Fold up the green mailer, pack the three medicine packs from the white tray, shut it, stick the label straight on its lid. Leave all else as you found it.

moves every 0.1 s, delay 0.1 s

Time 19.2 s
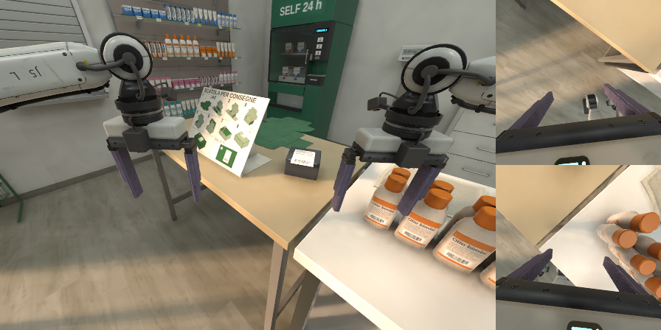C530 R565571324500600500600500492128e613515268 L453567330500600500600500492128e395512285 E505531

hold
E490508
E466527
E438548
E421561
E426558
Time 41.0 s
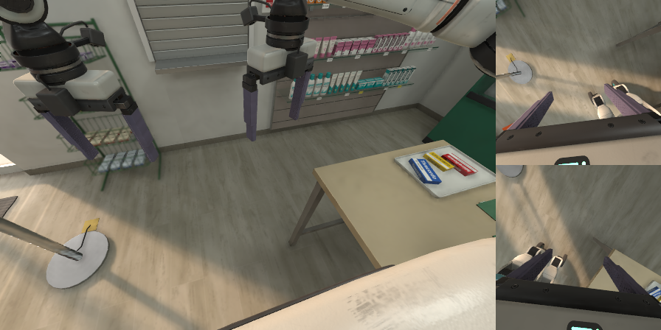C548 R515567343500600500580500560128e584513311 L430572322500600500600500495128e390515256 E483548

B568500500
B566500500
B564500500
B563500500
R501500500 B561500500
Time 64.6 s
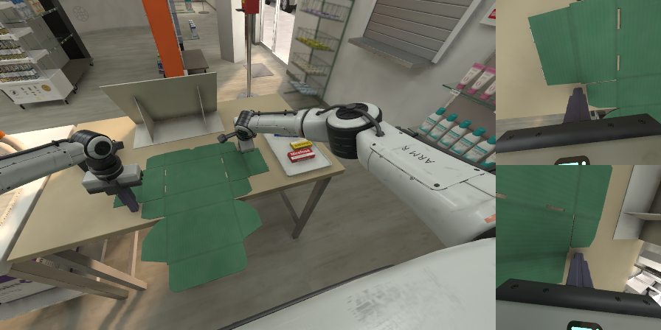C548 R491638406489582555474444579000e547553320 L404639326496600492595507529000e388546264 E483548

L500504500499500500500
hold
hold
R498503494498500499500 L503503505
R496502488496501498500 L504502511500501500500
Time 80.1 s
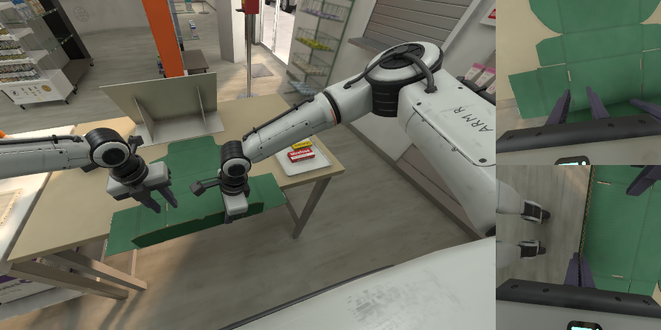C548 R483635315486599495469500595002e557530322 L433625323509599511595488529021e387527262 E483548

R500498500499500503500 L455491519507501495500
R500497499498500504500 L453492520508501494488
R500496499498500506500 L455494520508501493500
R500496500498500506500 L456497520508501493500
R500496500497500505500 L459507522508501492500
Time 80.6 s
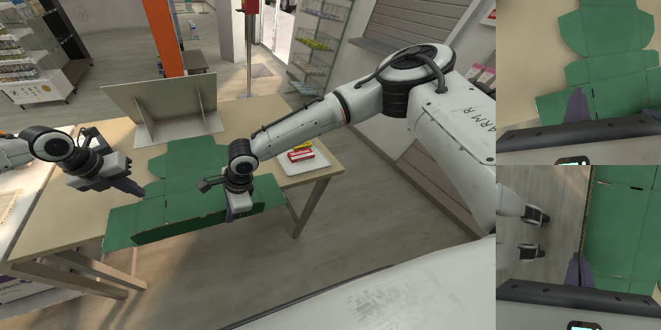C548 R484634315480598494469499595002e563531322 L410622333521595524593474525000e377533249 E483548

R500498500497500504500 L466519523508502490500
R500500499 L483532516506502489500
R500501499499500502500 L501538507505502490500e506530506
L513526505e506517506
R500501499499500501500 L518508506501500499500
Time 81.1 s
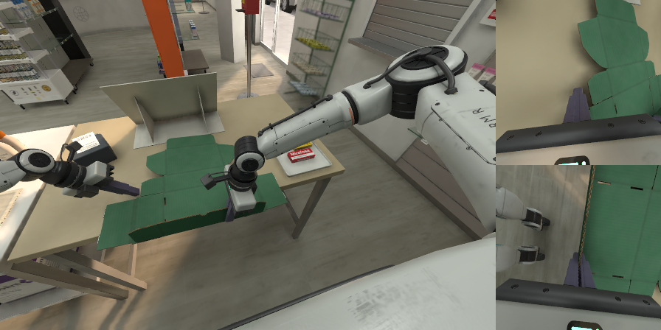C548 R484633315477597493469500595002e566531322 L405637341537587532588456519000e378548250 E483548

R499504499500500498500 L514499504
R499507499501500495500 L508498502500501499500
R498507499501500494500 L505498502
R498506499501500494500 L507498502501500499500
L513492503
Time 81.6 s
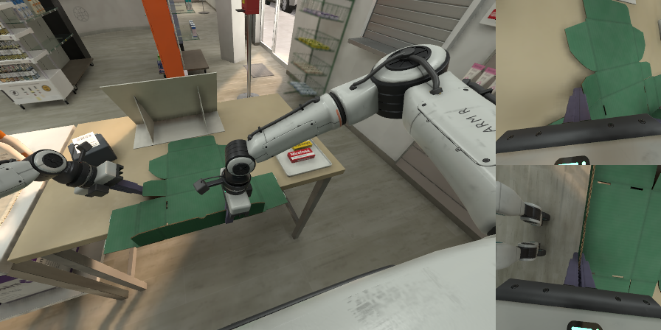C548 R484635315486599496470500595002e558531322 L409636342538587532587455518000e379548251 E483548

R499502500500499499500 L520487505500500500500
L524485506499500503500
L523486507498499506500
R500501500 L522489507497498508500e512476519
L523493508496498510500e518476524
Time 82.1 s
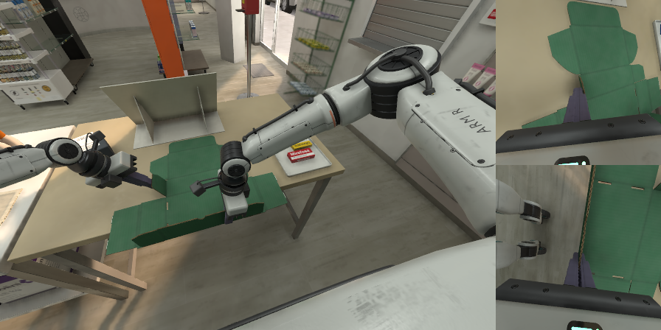C548 R483636315487599496470500595002e557531322 L421629345529591530591464522000e382540257 E483548

L524498508496498511500
L524503508497498510500
L521510507498498508500
L517515506498499506500
L513518504
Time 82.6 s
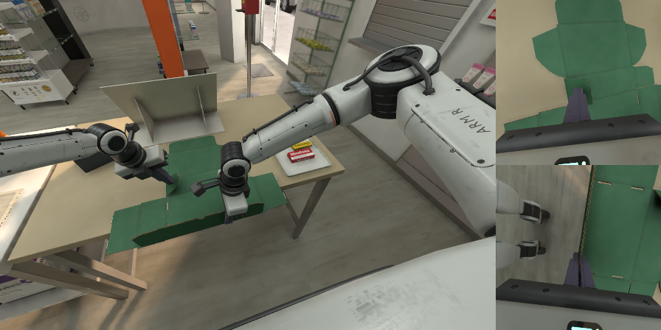C548 R483636315487599496470500595002e557531322 L433633349513596526595480526000e395535270 E483548

L509518503
L504511501
hold
L501502500
hold
L500500500
L497493499499499501500
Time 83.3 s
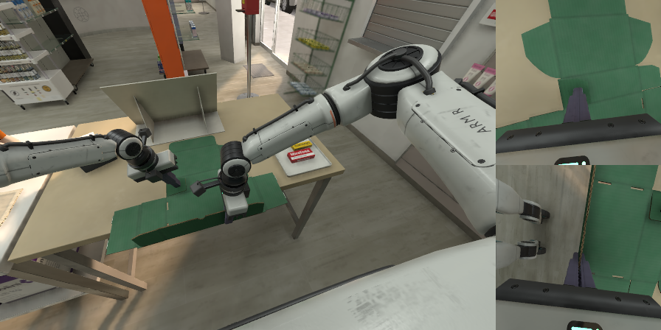C548 R483636315487599496470500595002e557531322 L434636350513596526595480526000e397538272 E483548

L492483497499499502500
L481478494e488481490
L472480491500500501500e483485486
Re498498500 L466490487499500501500e480494482
L466500481498500501500e480498481
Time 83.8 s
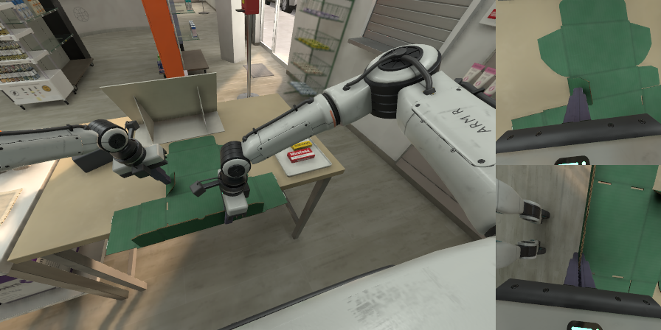C548 R483635315487599496470500595002e557530322 L425627346510596525595483527000e390531265 E483548

L475505467496500500500e479496478
L486506453493500499500e478494474
L490505447492499499500e479495473
L491505445491500499500e480498472
L492505445491500498500e480503469
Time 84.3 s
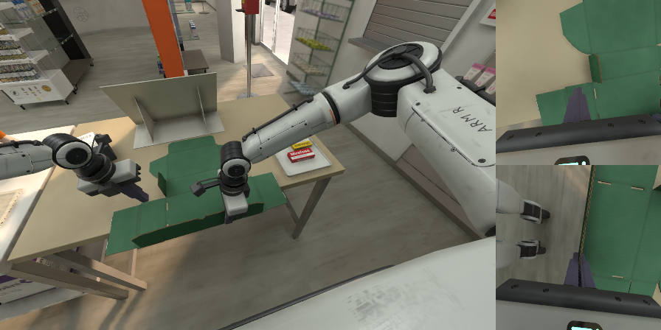C548 R483636315487599496469500595002e557530322 L414630321511598514595485529000e378529251 E483548

L493505446492500498500e481505467
L499505445494500499500
L506505447496500500500e485506466
L513506453497500500500e489508472
L520506463
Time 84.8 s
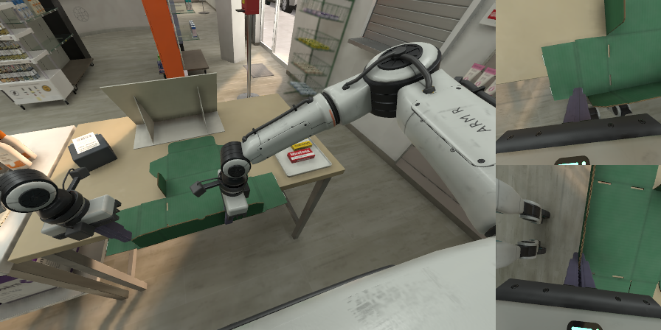C548 R483636315487599496469500595002e556530322 L415633292513599505594486531000e369533233 E483548

L529505484
L532503506
L520502520
L505502527
L498500531
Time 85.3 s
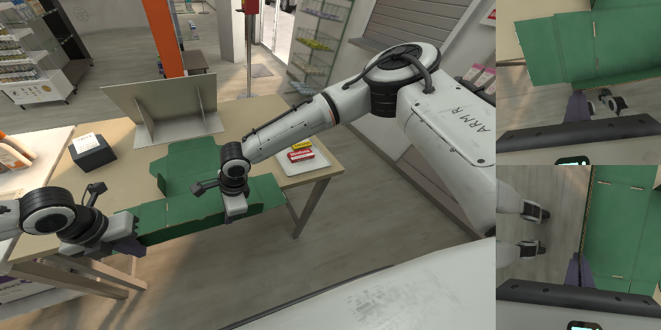C548 R483636315487599496469500595002e556530322 L426635293513599504594487531000e373534242 E483548

L499500532
L505500531e514500524
L513500529
L520499525
L525500518
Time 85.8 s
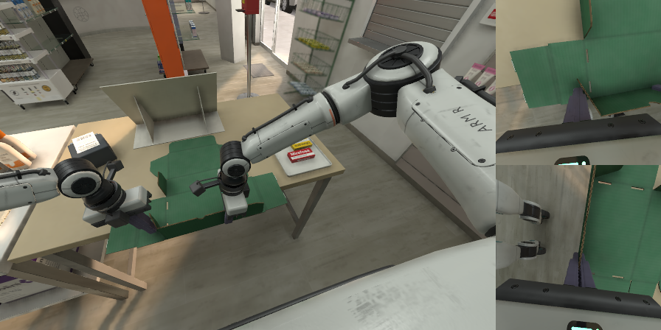C548 R483635315487599496470500595002e557530322 L430634309513599504594486531000e380535255 E483548

L529500511
L531500504
L528500495e511498511
L523500489e506497507
L519500487e503497503
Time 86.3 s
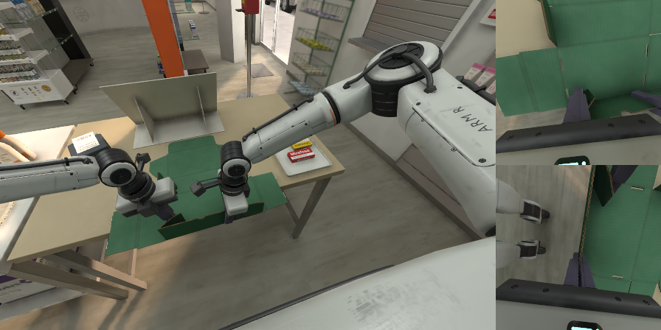C548 R483635315487599496469500595002e557530322 L445634312513599504594487531000e387534263 E483548

L515500487
L507501492
L504500496
hold
hold
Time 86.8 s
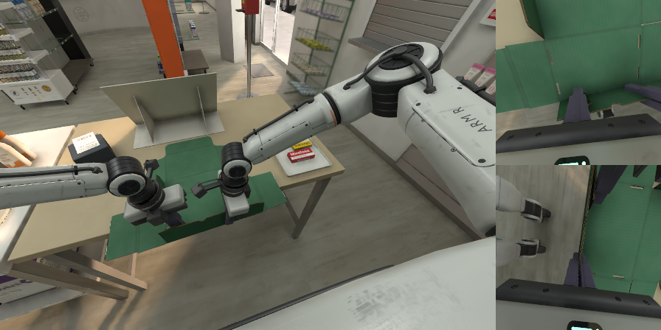C548 R484636314487599496467500594002e557530322 L450634308513599504594486531000e388535263 E483548

L492500506
L481500512
L466500512
L458499506500501500510
L461495495501505500506e482494477
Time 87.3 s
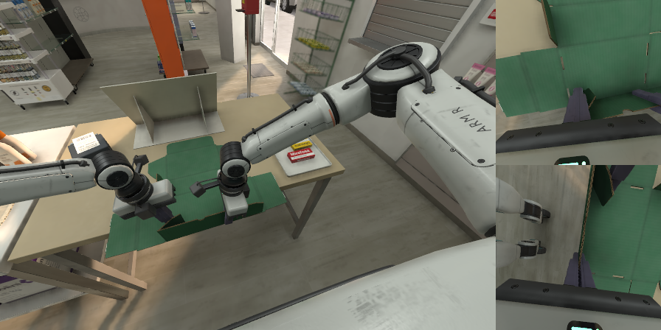C548 R483636315487599496469500595002e556530322 L437634312513599504594486530000e383535258 E483548

L470487487502511501512
L485473490503521502500
L499462497504531502511
L508460500504536502500
L512465500504537502522e502486501
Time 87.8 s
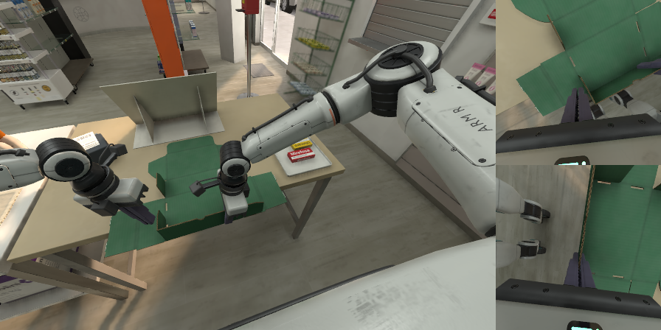C548 R483635315487599496469500595002e556530322 L430618308513599505598488485021e377527249 E483548

L521479498504537502500e506490508
L531493498505537501504e511495515
L536499498505537501500e513498518
L536500497505537502505e515501520
L536500497505536502500e516500520
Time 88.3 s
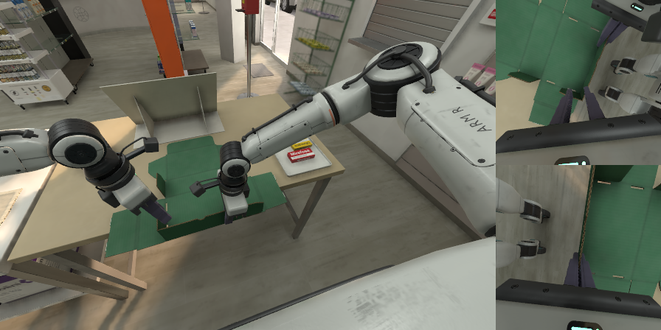C548 R483636315487599496469500595002e556530322 L447613307513599505564495423034e383525257 E483548

L534504497504534501500e516502519
L525521499503524500500e513510516
L514540500502512500500
L507548500
L503546501500501500496
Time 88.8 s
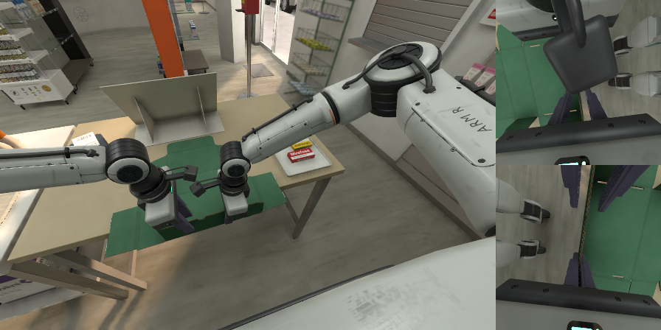C548 R483636315487599496469500595002e556530322 L458628306513599504531500405034e391533266 E483548

L501535501
L500521501501499500466
L500509500
hold
hold
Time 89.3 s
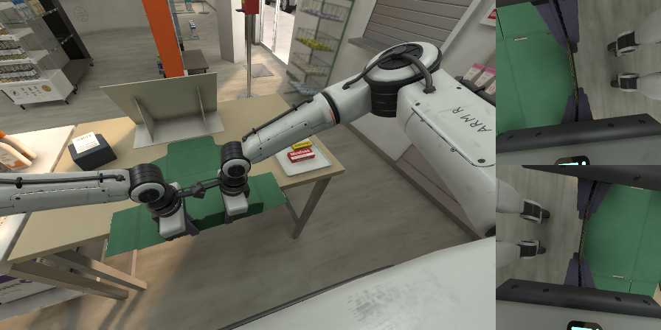C548 R483636315487599496469500595002e557530322 L459638307513599505531501405002e392539268 E483548

hold
hold
R500500500499500500527
hold
hold
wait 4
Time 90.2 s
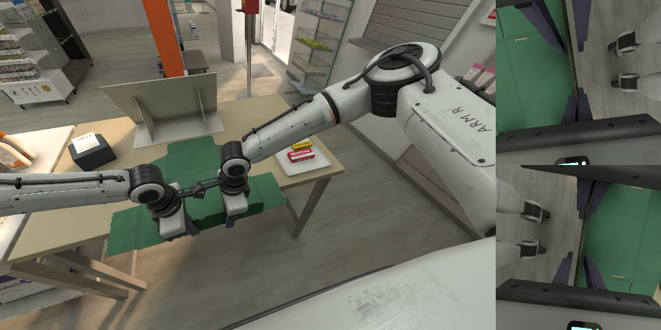C548 R483636315487599495469500595029e557530322 L459638307513599505531501405002e392539268 E483548

hold
R502487501
R506464502
R512451504500501500496e522469495
R518453503500503499500 Le501498501
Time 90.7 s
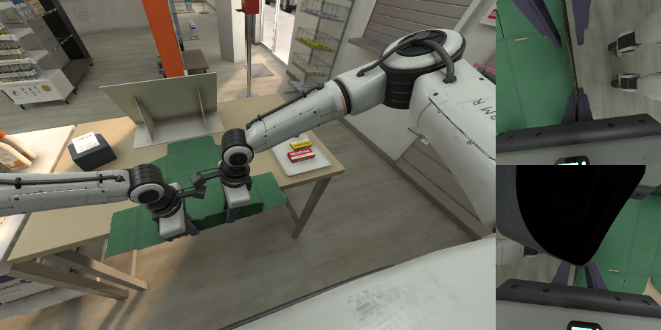C548 R486622316486599496470500595029e563522321 L459638307513599505531501405002e392539268 E483548

R530467502499508499479
R545486501497515499500 L500501500
R548507500496518499470
R537524500497518499500
R522538501498517498500
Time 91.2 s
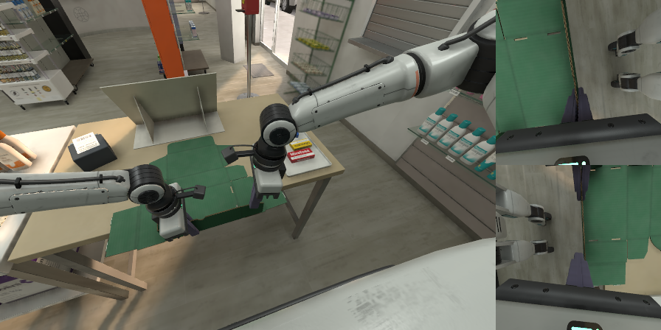C548 R508621316486599495499504600000e583520316 L458638307513599505531501405002e392538268 E483548

R510547503498516498500e501531505
R501540510497518499500
R495521522497524499500
R490506528497529499500
R486503526496532498500
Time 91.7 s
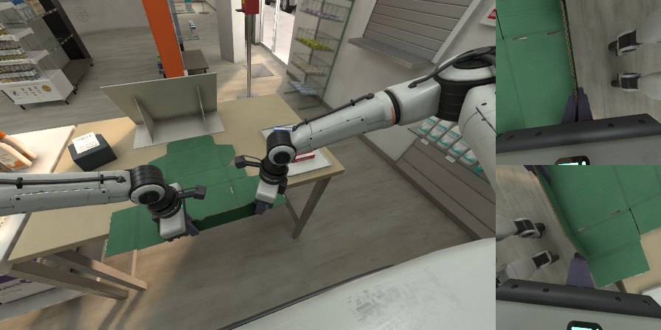C548 R507634325487599495537509593000e581531319 L459638307512599505532501405002e393538268 E483548

R482501522495534498500
R477499517495535499500e478500505 L501501500
R474499511496536499500
R470499504496535498500
R468499496497529499500
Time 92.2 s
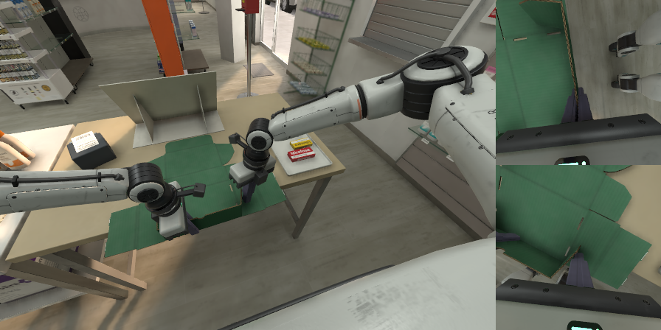C548 R494633332487599495586514548000e568531322 L459637307513599506532501405002e392538268 E483548

R470500489498519500500
R475500483499510500500
R482500479
R489500477e489494500
R494500479
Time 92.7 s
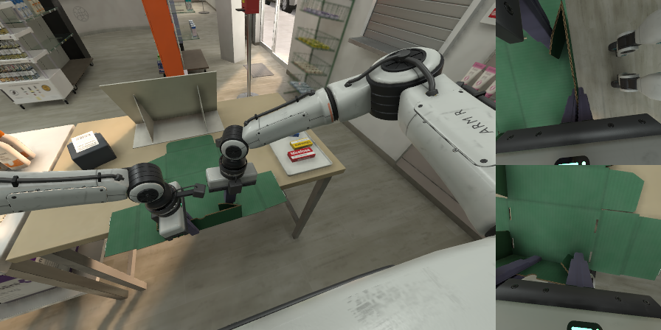C548 R482634322487599495594514531000e557531322 L459638307513599505531501405002e392538268 E483548

R497500484
hold
hold
hold
R503500508
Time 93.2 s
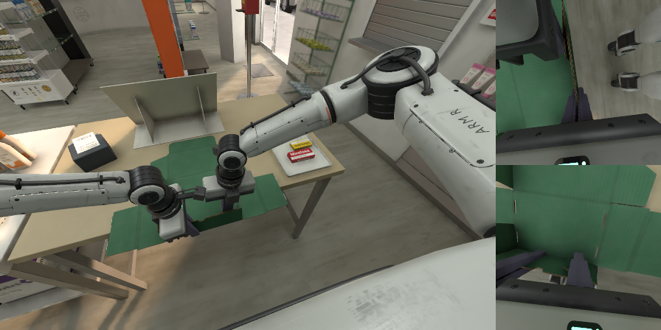C548 R482634319487599496594514531000e556531322 L459638306513599505530501405002e392538268 E483548

R507500519
R517500528
R525500529
R534500521e528498498
R538499513501500501500e532494496
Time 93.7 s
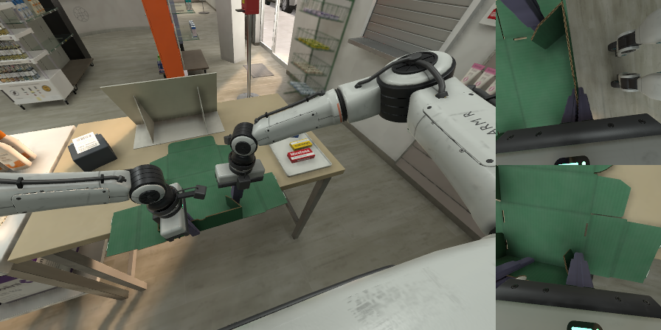C548 R495635331487599495594514531000e567532322 L459639307513599505531501405002e393539268 E483548

R527493519503500503500
R513486530504500505500
R505482536505500506500 L499500500499500499500
R505483537505499507500 L499499500500500498500
R505484537505499507500 L499497500501499496500
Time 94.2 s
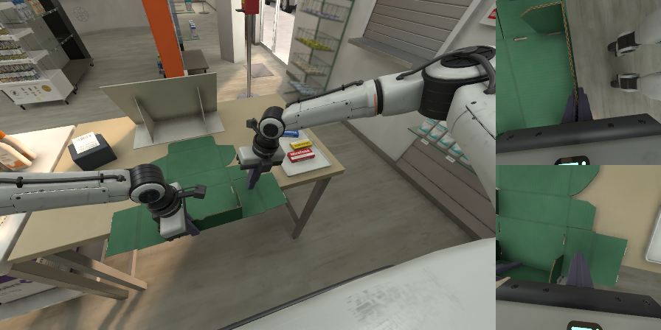C548 R501626349475597503592522534000e580530319 L459638307514599505531501405002e392538268 E483548

R505487537505500507500 L500495500501499495500
R503494537503500508500e507507498 L500495500501500494500
R502501537502499508500e501511500 L500494500502500493500
R501506538501498508500 L500495500501500494500
R500512535500498509500 L500496500501500496500
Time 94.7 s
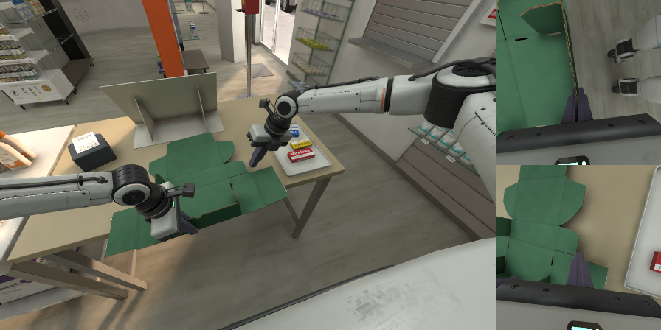C548 R503624367463593506587533536000e582536319 L459634307523597508531501405002e387538262 E483548

R497526521499499510500
R492536504498499510500
R486526496499499506500
R483509495 L500501500499500499500
R486499495 L500504500498500502500
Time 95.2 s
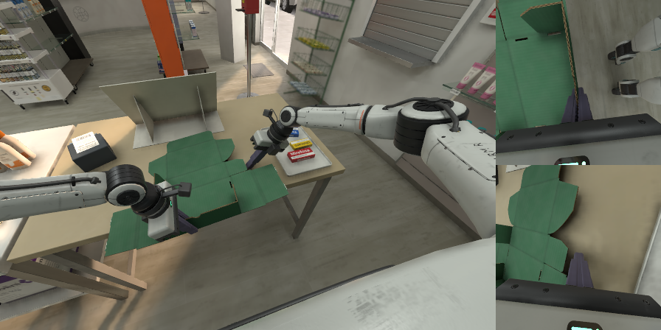C548 R497636371451587503581545537000e578549318 L458634307523597508531501405002e386538262 E483548

R493498497500500501500 L501508500498500505500
R496499499 L502509500497500507500
R495498497 L502508500497500506500
R487492495e494492503 L501506500499500503500
R479487492e492488503
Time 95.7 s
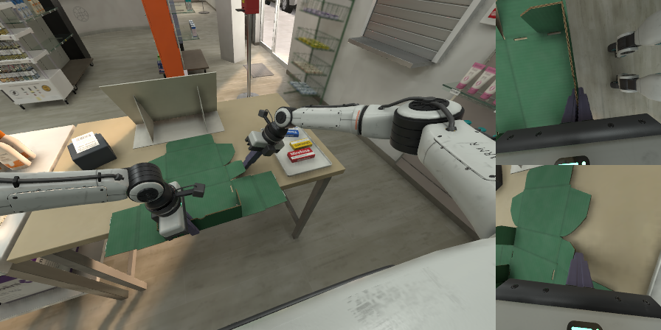C548 R493634370450587503581546536000e577548319 L459638307513599505533501405002e392539268 E483548

R476485490500500498500e487486505
R478486492501501494500
R477489493503501491500
R477493492504502489500
R476499492504502489500
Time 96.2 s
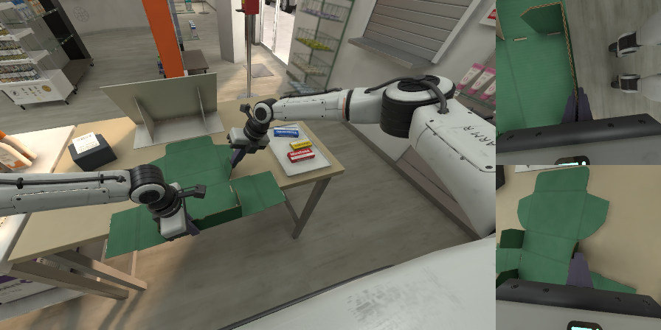C548 R479628365463593509588532536000e565538322 L459638307513599505533501406002e392539268 E483548

R476504492503502490500
R479510493502502492500
R482515495502501495500
R487518496501501498500e479506498
R491517497
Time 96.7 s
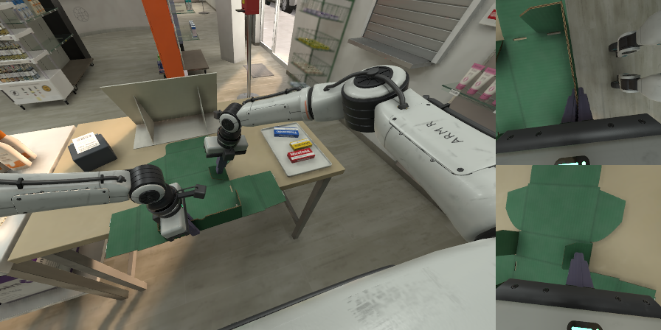C548 R470635362474596513592521534000e548538322 L459638307513599505533501406002e392539268 E483548

R496511499500500500500
hold
R499502499
hold
L500502500499501499527
R499504499
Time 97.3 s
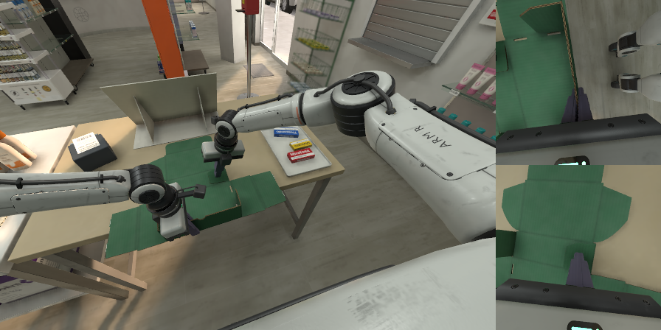C548 R469636362474596513592520535000e547539321 L459638307513599505533501406002e392539268 E483548

R499506500 L501501499499501500540
R499507500 L502501494500501500540
R500506499 L503499492500501499540
L503498489
L506498490500500499500
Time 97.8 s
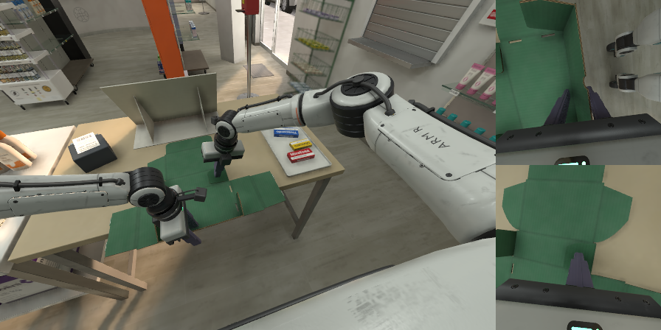C548 R469637362474596513592521535000e546540321 L460638303513599505532500405042e392539267 E483548

L520498499502500496500e506500505
L535499508503500491500
L541499514503500489500
L542499515503500489500
L540499514503501490500
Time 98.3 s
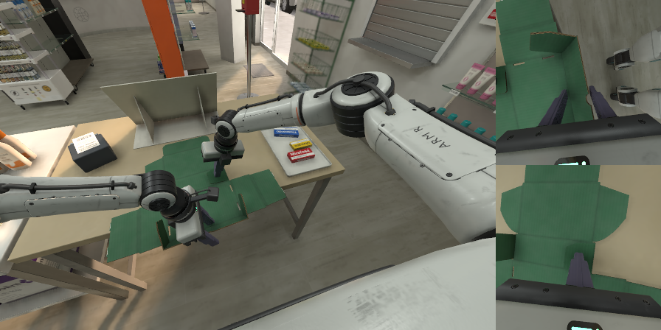C548 R469636362473596513591521535000e547540321 L480637307529595510532500405061e396543271 E483548

L534499514503501491482e513509508
L519500514502500494500
L504502513501499497464
L498502512500500499500
L495503512
